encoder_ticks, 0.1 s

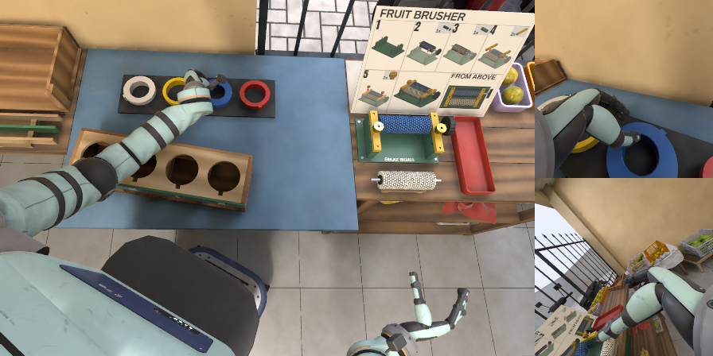R joints -35 34 2 134 118 45 -19, 338 -416 253, 98 19 -6, 19 -98 -5, 81, tips 13 -10 103, 18 89 104, 3 89 105. L joints 29 12 -13 63 -8 -70 138, 606 284 44, 58 -14 -80, -23 -97 0, 31, tips 13 -18 105, 18 -61 105, 4 -62 105. Torso joints 320. Base. Camera 162 -100 896, 30 10 -95, 48 -88 6
1651,2438,2067,3567,3389,2560,1836,81,13,-10,103,18,89,104,3,89,105,2383,2184,1896,2770,1953,1256,3616,31,13,-18,105,18,-61,105,4,-62,105,320,0,0,2048

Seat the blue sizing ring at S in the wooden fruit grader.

1651,2438,2068,3567,3389,2560,1837,81,13,-10,103,18,89,104,3,89,105,2387,2182,1889,2738,1936,1282,3630,31,13,-17,105,18,-61,105,3,-62,105,320,0,0,2048
